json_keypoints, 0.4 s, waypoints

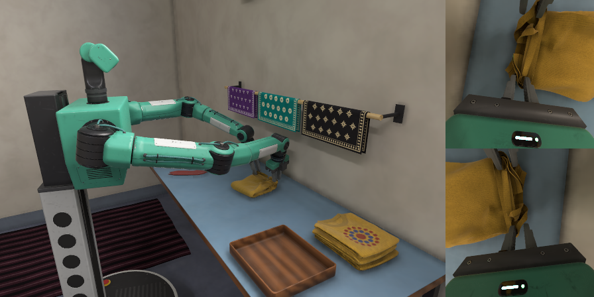R 799 27 55, 10 29 -95, 89 40 21, 18. L 743 149 50, 27 -11 -96, -89 -40 -21, 18. Base. Camera 278 -1190 637, 20 93 -31, 98 -22 -3
{"right": {"points": [787.6, -7.3, 169.1, 782.3, 19.2, 50.7, 816.5, 34.7, 58.9]}, "left": {"points": [710.4, 162.4, 164.4, 725.7, 141.7, 45.6, 759.9, 157.1, 53.5]}, "base": [0.0, 0.0, 0.000]}

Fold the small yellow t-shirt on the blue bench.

{"right": {"points": [799.1, -4.4, 192.9, 794.2, 22.1, 74.4, 828.4, 37.7, 82.7]}, "left": {"points": [721.6, 164.7, 188.2, 736.9, 144.2, 69.4, 771.1, 159.6, 77.3]}}
